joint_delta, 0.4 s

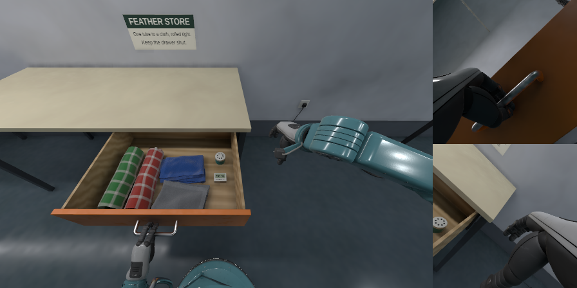R joints 66 53 -58 136 34 -91 68, 493 -199 902, 14 0 -99, 99 0 14, 89, tips 15 -5 124, 21 99 126, 4 98 126. L joints -23 29 -36 91 -134 -70 146, 300 221 685, 91 0 -41, -41 1 -91, 0, tips 13 -44 122, 22 -50 123, 5 -51 122. Torso joints 219. Base. Head 0 49. Camera 185 0 1269, 66 0 -75, 0 -100 0

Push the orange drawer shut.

R500500500499500501500500t500501500i500499500m500500500 L502503504514508515492501t501505501i501495502m499495503 B500500500
